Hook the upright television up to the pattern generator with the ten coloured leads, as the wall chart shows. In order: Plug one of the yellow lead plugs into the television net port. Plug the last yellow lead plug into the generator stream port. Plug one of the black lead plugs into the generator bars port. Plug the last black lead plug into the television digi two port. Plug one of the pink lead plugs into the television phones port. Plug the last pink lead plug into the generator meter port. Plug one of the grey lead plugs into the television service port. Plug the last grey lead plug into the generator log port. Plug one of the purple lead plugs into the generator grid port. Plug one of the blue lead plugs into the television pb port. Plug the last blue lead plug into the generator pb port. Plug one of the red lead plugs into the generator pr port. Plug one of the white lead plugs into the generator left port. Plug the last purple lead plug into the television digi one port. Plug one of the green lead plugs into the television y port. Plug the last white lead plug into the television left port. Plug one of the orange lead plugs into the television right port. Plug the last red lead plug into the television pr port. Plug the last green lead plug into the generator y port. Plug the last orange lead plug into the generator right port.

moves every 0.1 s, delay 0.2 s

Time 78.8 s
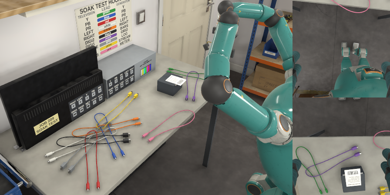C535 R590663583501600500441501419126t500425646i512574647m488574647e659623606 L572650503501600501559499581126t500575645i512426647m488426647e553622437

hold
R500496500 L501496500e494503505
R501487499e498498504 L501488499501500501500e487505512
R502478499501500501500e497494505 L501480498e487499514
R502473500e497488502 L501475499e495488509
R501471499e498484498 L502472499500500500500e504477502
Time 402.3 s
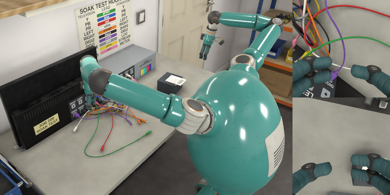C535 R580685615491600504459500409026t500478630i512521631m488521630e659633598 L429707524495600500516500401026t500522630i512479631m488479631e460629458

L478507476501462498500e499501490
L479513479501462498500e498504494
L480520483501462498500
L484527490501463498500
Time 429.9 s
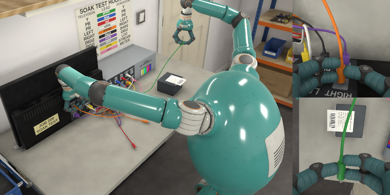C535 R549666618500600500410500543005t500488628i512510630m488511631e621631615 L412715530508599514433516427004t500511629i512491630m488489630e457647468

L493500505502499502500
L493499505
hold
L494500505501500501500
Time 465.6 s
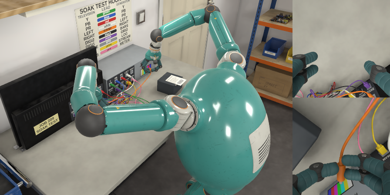C535 R502706610486599506406489467004t500488629i512509630m488510631e580624616 L443688485500600505400500495075t500546646i512454647m488454647e459631410

R480510505495463499500
R479510505496468498500
R479510506497475498500
R481513505498485499500
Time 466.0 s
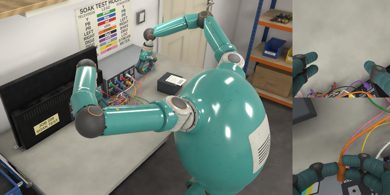C535 R492710612489599490434485426004t500488629i512509630m488510631e572632617 L443688485500600505400500495075t500546646i512454647m488454647e459632410

R484512505
R491506503
R497502501
hold
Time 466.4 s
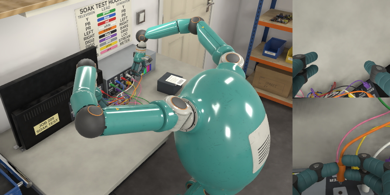C535 R486714613491599487444484419004t500488629i512509630m488510631e564638616 L443689485500600505400500495075t500546646i512454647m488454647e459632410

hold
R496500505500499501500
R492501509501498501500
R493501508
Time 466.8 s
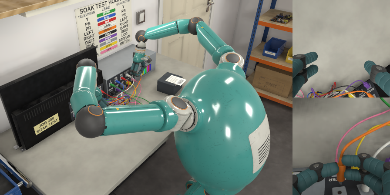C535 R485714614490599487445484418004t500488629i512509630m488510631e564639615 L443688485500600505400500495075t500546646i512454647m488454647e459632410

R495501505
R496501504
R497501504
R497500503
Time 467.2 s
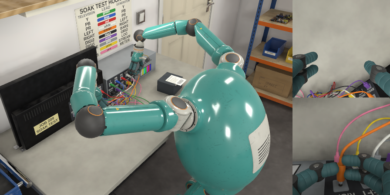C535 R482715616490599488446484418004t500488629i512509630m488510631e561640615 L443688485500600505400500495075t500546646i512454647m488454647e459632410

R496500503
R497500503e497499497
Re499498498
hold
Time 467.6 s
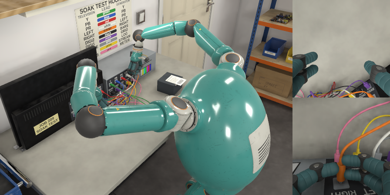C535 R482715617491599488446484417004t500488629i512509630m488511631e560641614 L443688485500600505400500495075t500546646i512454647m488454647e459632410

hold
hold
hold
R498499503
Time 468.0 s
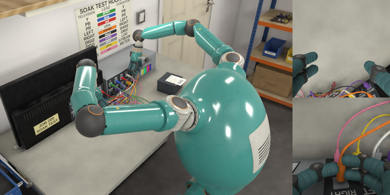C535 R481715617490599488446484417004t500488629i512509630m488510631e560640614 L443688485500600505400500495075t500546646i512454647m488454647e459632410

R497499504
R496499505
R494499505
R493499506
R493500507
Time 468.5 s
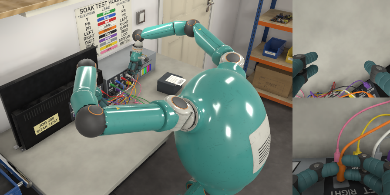C535 R481715617491599488446485417004t500488629i512509630m488510631e559641614 L443688485500600505400500495075t500546646i512454647m488454647e459632410

R494500506
R494500506
hold
R494500506
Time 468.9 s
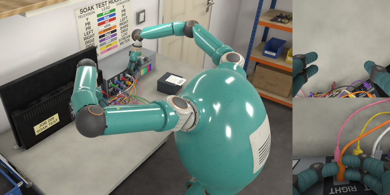C535 R480715618491599487446485417004t500488629i512509630m488510631e557642613 L443688485500600505400500495075t500546646i512454647m488454647e459632410

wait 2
R497500503
R500500501i500489494m500487493
R501500500t500509494i500493496m500491495
Rt500501498i500501499m500499498
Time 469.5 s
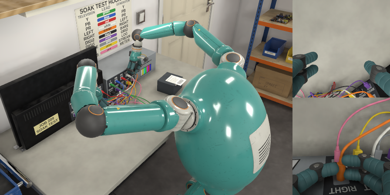C535 R480715618490599488446485417004t500488629i512509630m488510631e558641614 L443688485500600505400500495075t500546646i512454647m488454647e459632410

Rt500496500i500506501m500504500
Rt500495501i500507501m500505500
Rt500495501i500507501m500505500
Rt500498500i500504500
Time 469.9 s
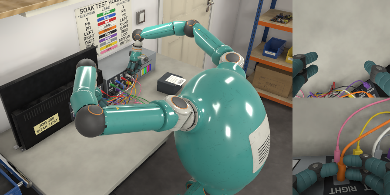C535 R480715618490599488446485417011t500485629i512513630m488514631e559641614 L443688485500600505400500495075t500546646i512454647m488454647e459632410

Ri500501500m500501500
Rt500498500i500501500m500501500
R500497500
R501493499t500496500i500504500m500503500
R507488493t500496500i500504500m500504500
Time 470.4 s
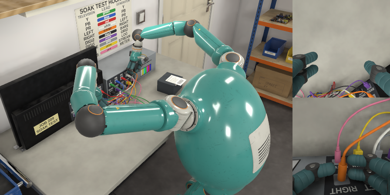C535 R480715618490599488446484417017t500482629i512517631m488517631e559641614 L443688485500600505400500495075t500546646i512454647m488454647e459632410

R516485485e519481503
R522481476502501500500t500490501i500510500m500511500
R525479468504502500500t500486505i500518508m500518508
R526479459505503500500t500482512i500524516m500524516
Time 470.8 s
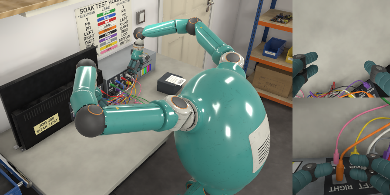C535 R485709614490599488445485418025t500478629i512521631m488520631e566634615 L443688485500600505400500495075t500546646i512454647m488454647e459631410

R527478454506504500500t500479515i500520514m500519514e519469494
R526479451507504499500m500511507 Le500501499
R524480453506503499500i500504502m500504502
R522486459505503499500e504479489
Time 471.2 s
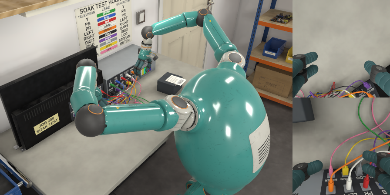C535 R495701599489599496442491419068t500459641i512544645m488544645e573625614 L443689485500600505400500495075t500546646i512454647m488454647e459631410

R518483465505503500500
R515488471
R512491477501500499500
R507495487
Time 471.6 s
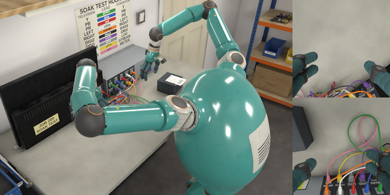C535 R506693580490599507438499421080t500451646i512548647m488548647e576613608 L443688485500600505400500495075t500546646i512454647m488454647e459632410

hold
hold
hold
hold
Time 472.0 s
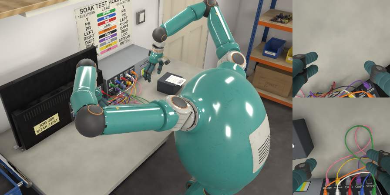C535 R508691575490599508438500421080t500451646i512548647m488548647e576612608 L443689485500600505400500495075t500546646i512454647m488454647e459632410

hold
hold
hold
hold
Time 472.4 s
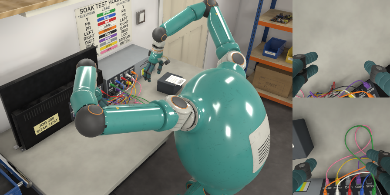C535 R508691575490599507438500421080t500451646i512548647m488548647e576612608 L443688485500600505400500495075t500546646i512454647m488454647e459632410

hold
hold
hold
hold
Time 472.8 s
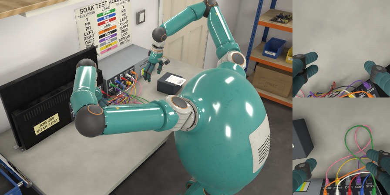C535 R508691575490599507438500421080t500451646i512548647m488548647e576612608 L443688485500600505400500495075t500546646i512454647m488454647e459632410

done
